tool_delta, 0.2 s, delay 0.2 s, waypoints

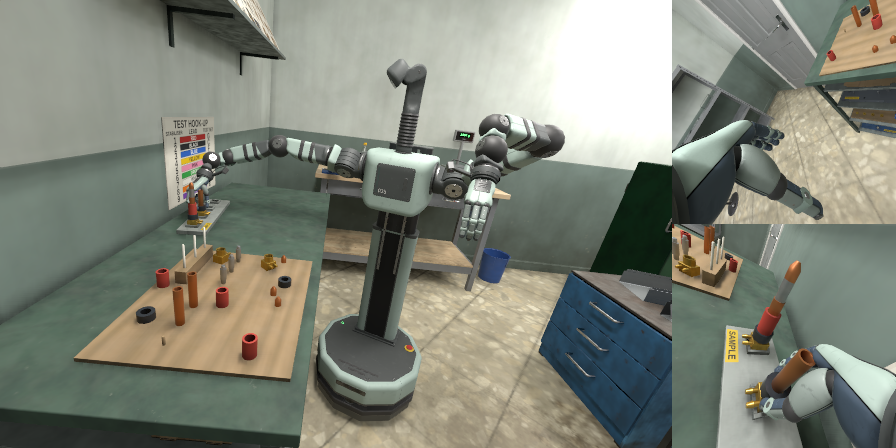R -490 393 1136, 27 95 -19, -59 0 -81, 32, tips 13 16 105, 20 61 106, 5 61 106, -8 34 56. L 332 213 662, 0 100 0, 41 0 91, 81, tips 13 10 103, 18 -89 104, 3 -89 105, -11 -90 102. Base. Camera 455, 4 34 94, 99 -11 0

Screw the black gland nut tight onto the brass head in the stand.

R498501499500500500483t500512497i499493498m500494498r500500498 L500500500500500500500 B499500500
